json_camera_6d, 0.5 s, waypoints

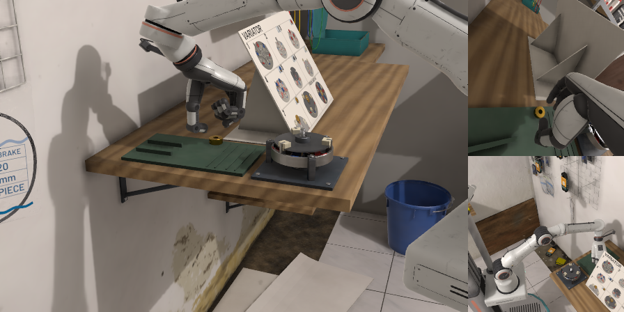R -42 -59 1316, 2 93 36, 80 -23 55, 26, tips 23 33 154, 24 99 157, 9 62 106, -14 57 94, -30 56 85. Base. Camera 473, -1 -93 -37
{"arm": {"position": [-0.042, -0.059, 1.316], "rotation": [-0.601, -0.277, 0.750, 0.799, -0.234, 0.554], "gripper": 0.026, "thumb": [0.023, 0.033, 0.154], "index": [0.024, 0.099, 0.157], "middle": [0.009, 0.062, 0.106], "ring": [-0.014, 0.057, 0.094], "little": [-0.030, 0.056, 0.085]}, "base": [0.000, 0.000, 0.000]}

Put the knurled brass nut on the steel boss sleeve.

{"arm": {"position": [-0.042, -0.047, 1.323], "rotation": [-0.601, -0.285, 0.747, 0.799, -0.233, 0.554], "gripper": 0.021, "thumb": [0.024, 0.038, 0.154], "index": [0.024, 0.096, 0.157], "middle": [0.009, 0.061, 0.105], "ring": [-0.014, 0.057, 0.093], "little": [-0.030, 0.056, 0.084]}, "base": [0.000, 0.000, -0.001]}
